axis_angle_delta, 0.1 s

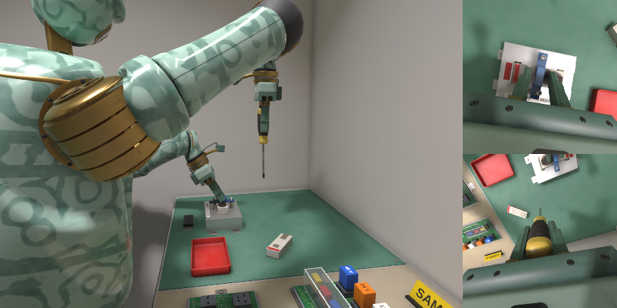R 555 -57 309, -4 3 -100, 65 76 0, 29. L 504 85 82, 40 -30 -87, -58 -81 2, 30. Base. Camera -23 -586 388, 64 74 -19, 75 -66 -3

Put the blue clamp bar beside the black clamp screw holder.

right position: 0.0 0.0 0.0; gripper: 0.0
left position: 0.0 0.0 0.0; rotation: -0.76 -0.28 0.59 0.1; gripper: 0.0
base: 0.0 0.0 0.0
